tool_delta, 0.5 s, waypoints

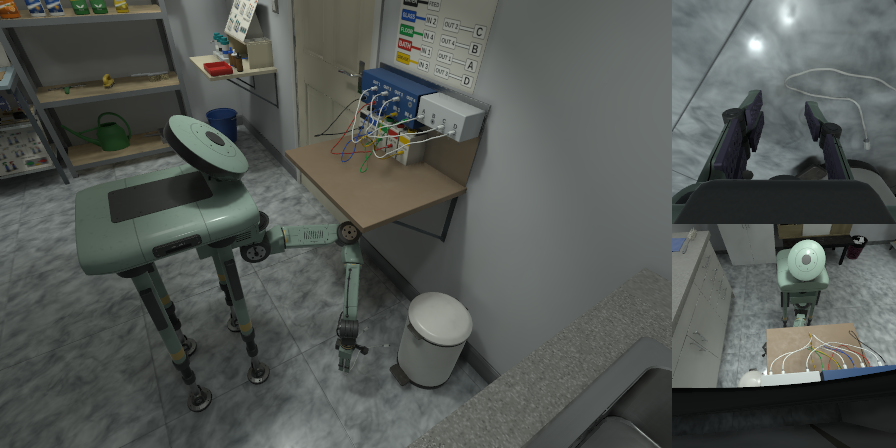R 76 1369 756, 0 100 0, 29 0 96, 48. Base. Camera 1495, 2 63 78, 100 -2 0

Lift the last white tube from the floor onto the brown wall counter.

R504502545500499498487 B500500500
